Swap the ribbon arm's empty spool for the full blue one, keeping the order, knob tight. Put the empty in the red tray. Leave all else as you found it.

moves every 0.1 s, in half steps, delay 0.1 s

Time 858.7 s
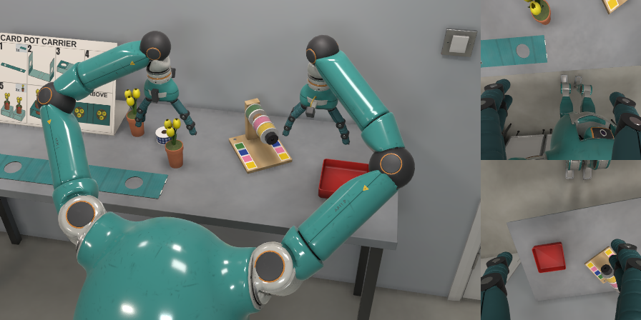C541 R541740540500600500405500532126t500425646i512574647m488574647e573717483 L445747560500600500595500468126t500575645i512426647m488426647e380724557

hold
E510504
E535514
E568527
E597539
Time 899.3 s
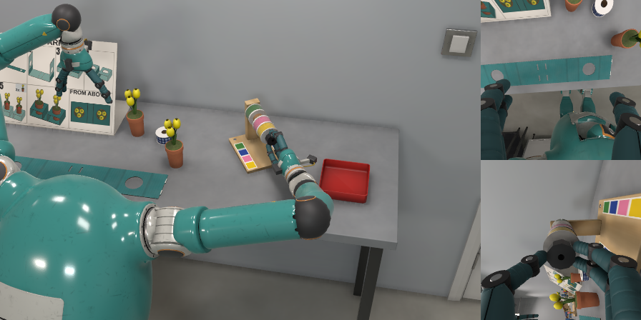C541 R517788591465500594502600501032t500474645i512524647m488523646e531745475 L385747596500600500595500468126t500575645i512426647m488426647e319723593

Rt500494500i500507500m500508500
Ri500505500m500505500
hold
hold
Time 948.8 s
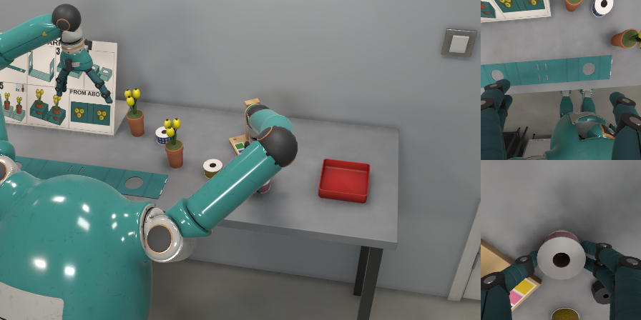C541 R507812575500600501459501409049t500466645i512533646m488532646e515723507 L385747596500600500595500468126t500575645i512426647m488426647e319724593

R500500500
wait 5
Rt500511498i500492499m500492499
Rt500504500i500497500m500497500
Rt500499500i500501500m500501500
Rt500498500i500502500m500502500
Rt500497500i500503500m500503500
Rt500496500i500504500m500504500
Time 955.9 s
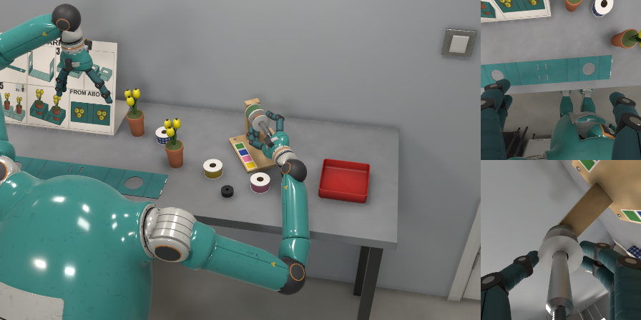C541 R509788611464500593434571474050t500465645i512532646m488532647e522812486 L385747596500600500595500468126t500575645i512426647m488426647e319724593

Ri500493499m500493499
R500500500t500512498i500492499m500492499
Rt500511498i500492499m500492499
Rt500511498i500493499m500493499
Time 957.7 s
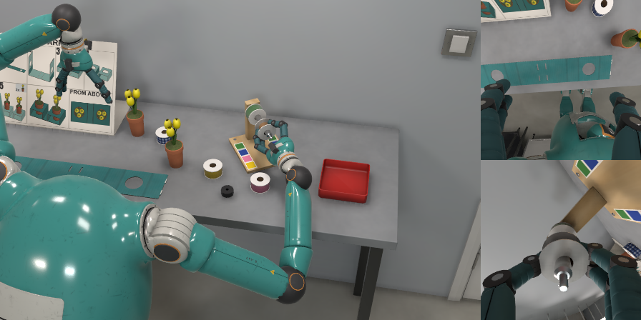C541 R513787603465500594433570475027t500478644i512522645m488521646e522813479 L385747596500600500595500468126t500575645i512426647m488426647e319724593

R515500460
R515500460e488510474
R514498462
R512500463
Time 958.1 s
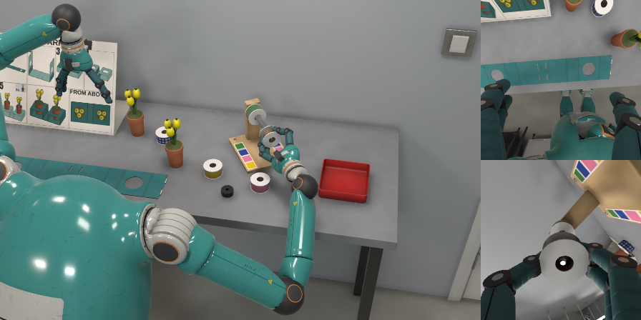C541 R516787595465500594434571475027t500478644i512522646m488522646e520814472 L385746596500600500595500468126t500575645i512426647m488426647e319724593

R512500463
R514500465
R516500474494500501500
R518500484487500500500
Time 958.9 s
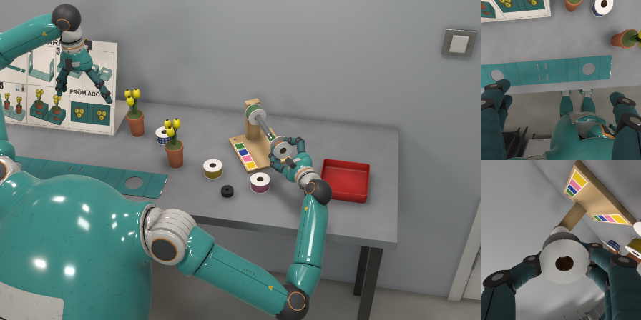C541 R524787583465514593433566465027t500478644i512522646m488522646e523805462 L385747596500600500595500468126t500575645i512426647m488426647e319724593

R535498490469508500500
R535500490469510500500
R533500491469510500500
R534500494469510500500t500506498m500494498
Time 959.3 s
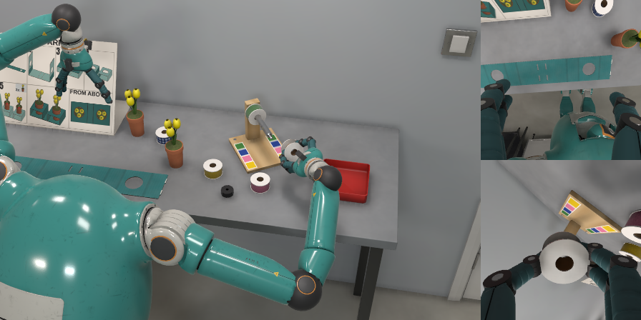C541 R532787580471536589430556455027t500478644i512522646m488522646e529788460 L385747596500600500595500468126t500575645i512426647m488426647e319724593

R534500497470512501500
R534504497469512500500
R534504497469510500500
R533504499469510500500
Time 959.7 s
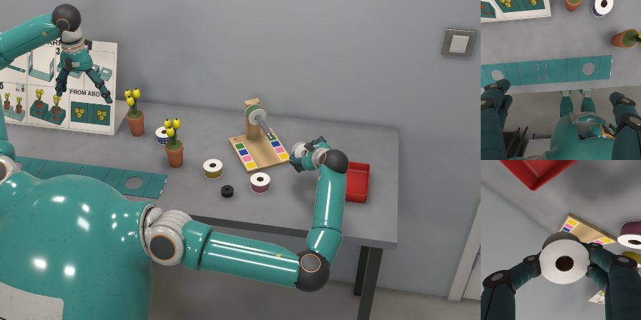C541 R540788579478556580426544449026t500478644i512522646m488521645e532773462 L385747596500600500595500468126t500575645i512426647m488426647e319724593

R533504499469510500500
R531506500469510500500
R531508500469510500500
R531506497469510500500
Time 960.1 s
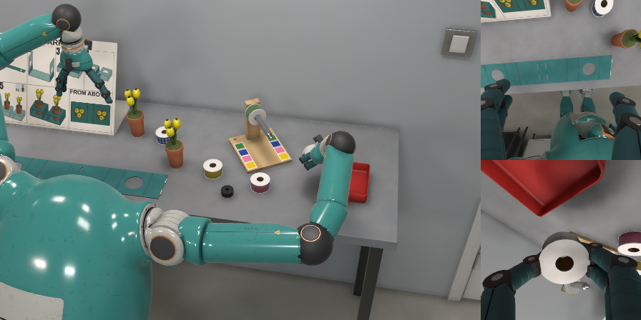C541 R547790578483573566422531445026t500478644i512522646m488521645e533758469 L385747596500600500595500468126t500575645i512426647m488426647e319723593

R532504496472510500500
R534504497473512498500
R533506501472512500500
R529510503470510501500
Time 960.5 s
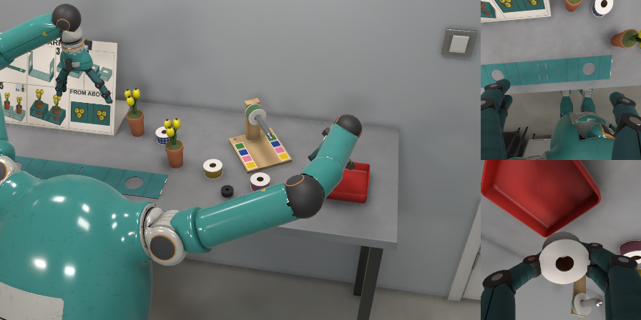C541 R554791577488586550418519446026t500479644i512522646m488521645e526733482 L385746596500600500595500468126t500575645i512426647m488426647e319723593

R530512502469510500500
R531512500469510500500
R530514502471512497500
R530520502471514494500e484526572
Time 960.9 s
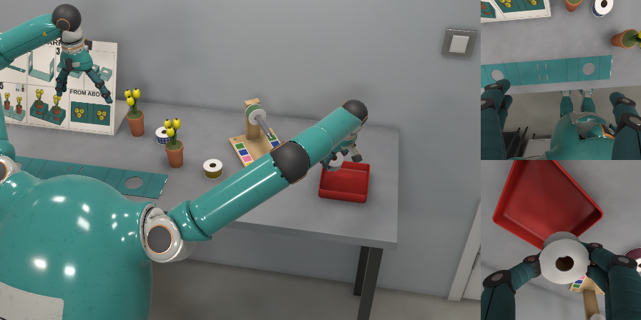C541 R561794577490595530414506450026t500479644i512522646m488521645e520728502 L385747596500600500595500468126t500575645i512426647m488426647e319723593

R530526499472516493500
R529534496472516493500e489550563
R521542500477514494500
R510550501482512493500e499552533
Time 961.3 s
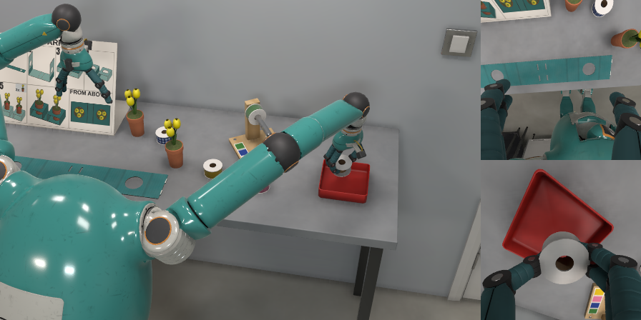C541 R567800576496599510409501459026t500479644i512522646m488521645e517736517 L385747596500600500595500468126t500575645i512426647m488426647e319723593

R504548501487508494500e507546514 Le502504501
R504538498
R503520500
R498518499
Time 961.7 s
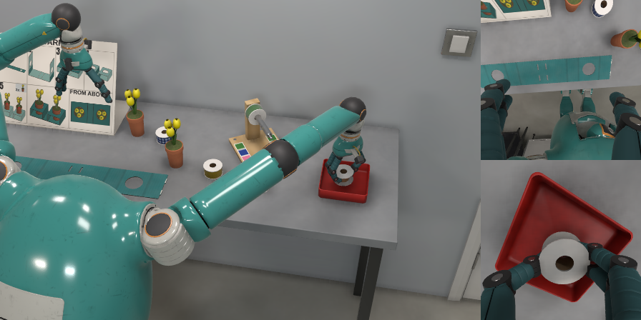C541 R569809576500600500406500465026t500479643i512522646m488521645e517745522 L385746596500600500595500468126t500575645i512426647m488426647e319723593

hold
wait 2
R500500500t500505499i500493498
R500502500
R500504500
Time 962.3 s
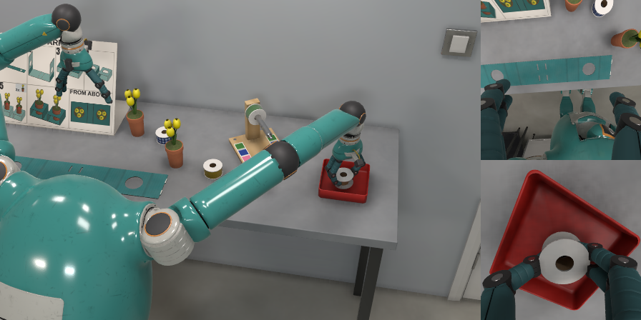C541 R569811576500600500406500465026t500479644i512522646m488521645e518746522 L385747596500600500595500468126t500575645i512426647m488426647e319724593

R500504500
R500504500
hold
R500502500
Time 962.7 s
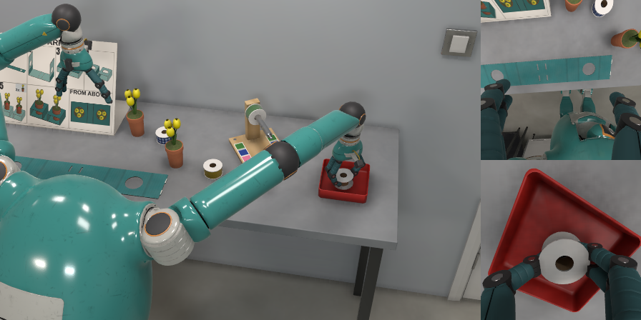C541 R569812576500600500406500465026t500479644i512522645m488521645e518746522 L385747596500600500595500468126t500575645i512426647m488426647e319724593

R500504500
R500504500
R500504500
R500504500
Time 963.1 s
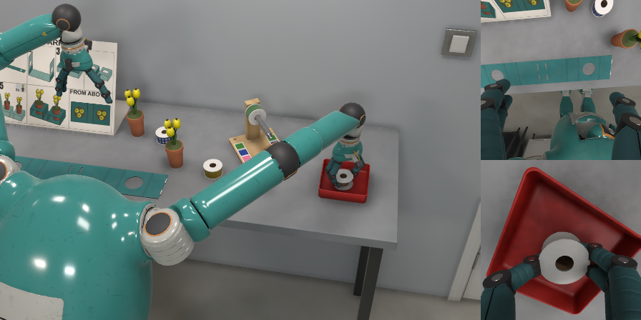C541 R569813576500600500406500465026t500479644i512522645m488521645e518746522 L385747596500600500595500468126t500575645i512426647m488426647e319724593

R498504499
R498506499
R500500500
hold
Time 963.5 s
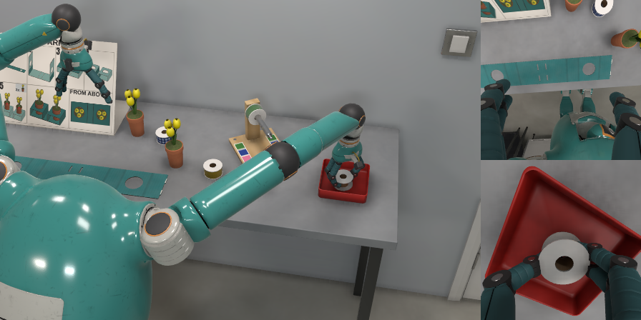C541 R569813576500600500406500465025t500478644i512522645m488521645e518746521 L385747596500600500595500468126t500575645i512426647m488426647e319724593

hold
hold
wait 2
Rt500503500i500496499m500496499
Rt500501500i500499500m500499500
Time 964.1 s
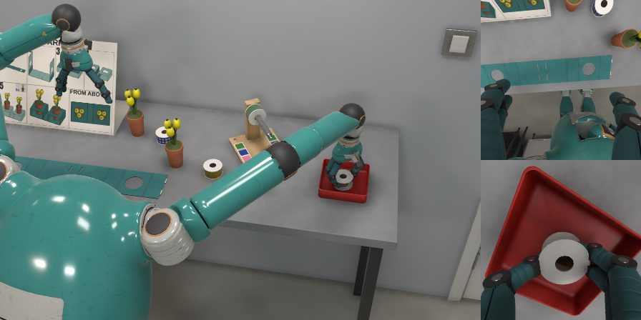C541 R569813576500600500406500465025t500478644i512522645m488521645e518746522 L385747596500600500595500468126t500575645i512426647m488426647e319724593

Rt500499500i500501500m500501500
Rt500498500i500502500m500502500
Rt500497500i500503500m500503500
Rt500496500i500504500m500505500
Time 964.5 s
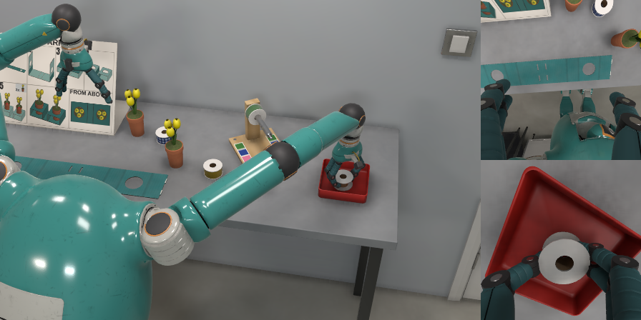C541 R569813576500600500406500465030t500476644i512524645m488523645e518746522 L385747596500600500595500468126t500575645i512426647m488426647e319724593

Rt500486501i500514501m500515501
Rt500478501i500521501m500522501
Ri500519501m500519501
Rt500488500m500512500
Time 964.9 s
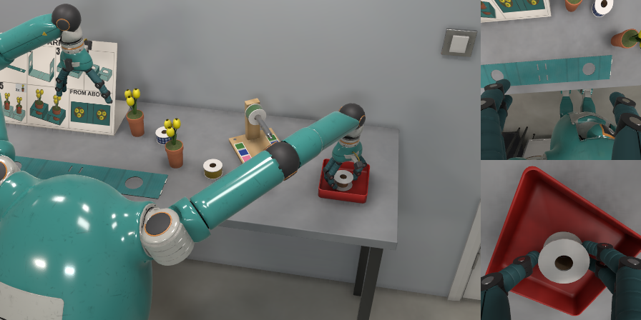C541 R569813576500600500406500465062t500460645i512539647m488539647e518746522 L385747596500600500595500468126t500575645i512426647m488426647e319724593

Rt500495500
hold
Ri500501500
Rt500499500m500501500
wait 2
R500484500
R500464500
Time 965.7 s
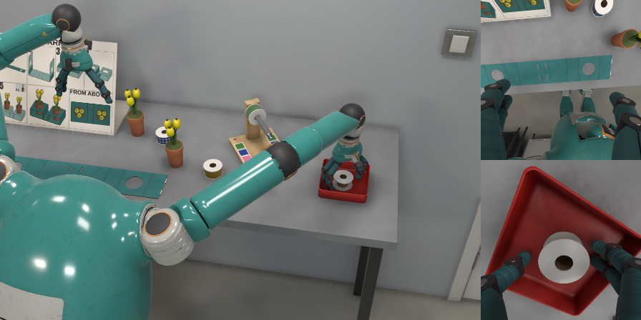C541 R569813576500600500406500465078t500452645i512547647m488547646e518746522 L385747596500600500595500468126t500575645i512426647m488426647e319724593

R500444500504498501500
R498432499507498504500
R484434494513496506500
R466442490520494507500
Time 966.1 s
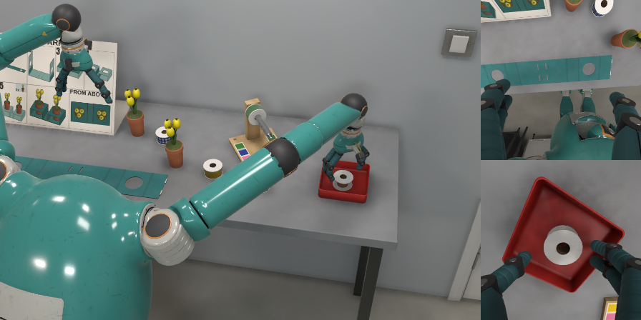C541 R569802576499600503407500464078t500451645i512547647m488547646e518742520 L385747596500600500595500468126t500575645i512426647m488426647e319724593

R453446487525492508500
R443446487526492509500
R438446490528492510500
R438448493528490507500
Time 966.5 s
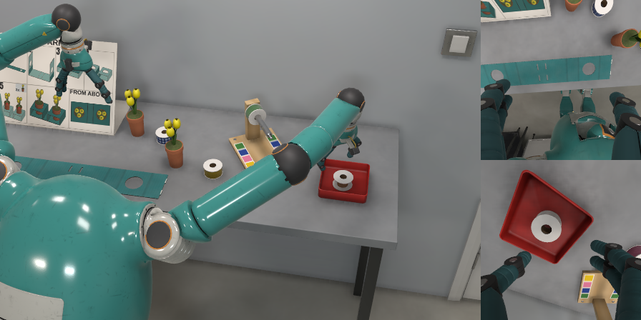C541 R559789574493598520409502459078t500451645i512547647m488547646e523731499 L385747596500600500595500468126t500575645i512426647m488426647e319724593

R437452494529488506500
R436454496529488506500
R434456497528488507500
R432458500528486507500
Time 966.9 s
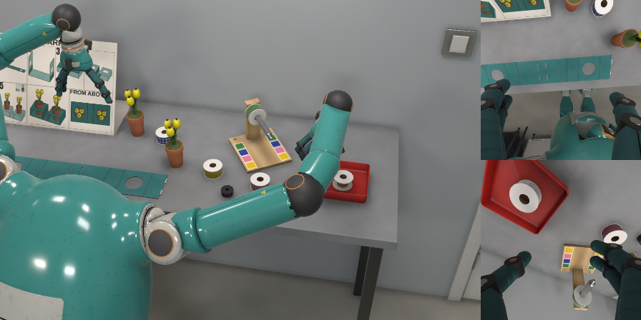C541 R547780573488592538412507454078t500451645i512547647m488547646e528737480 L385747596500600500595500468126t500575645i512426647m488426647e319724593

R442468501522490505500
R460480501516494503500
R479490500509496502500
hold
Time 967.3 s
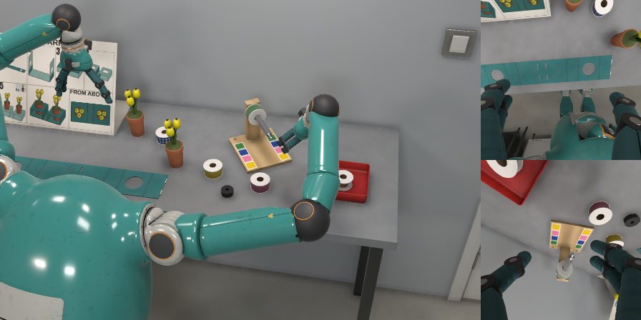C541 R534771573481583553415513449078t500451645i512547647m488547646e531746472 L385747596500600500595500468126t500575645i512426647m488426647e319724593

R499500502
hold
R500500500
hold
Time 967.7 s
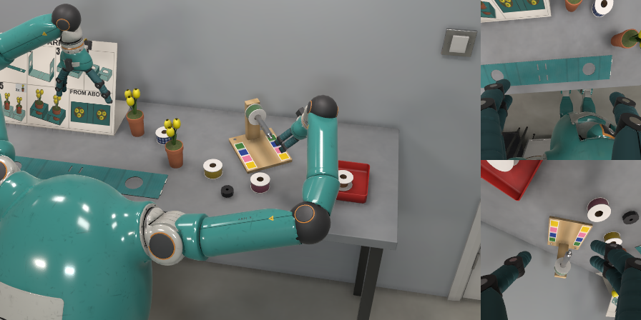C541 R532771573480581554416514448078t500451645i512547647m488547646e531746472 L385747596500600500595500468126t500575645i512426647m488426647e319724593

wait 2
Re505514504
hold
Re506520505
Re508524506
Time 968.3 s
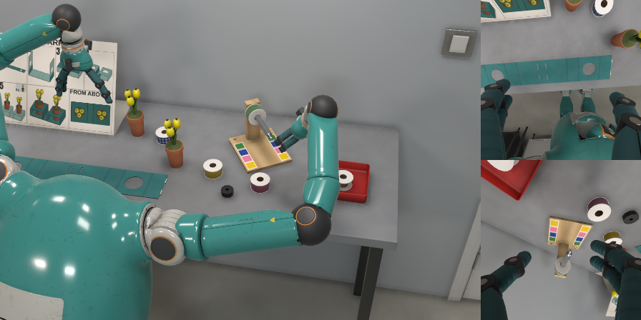C541 R532771573480581554416514448078t500451645i512547647m488547646e532748472 L385747596500600500595500468126t500575645i512426647m488426647e319724593

Re508526509
Re507528511
Re507534514
Re507538516
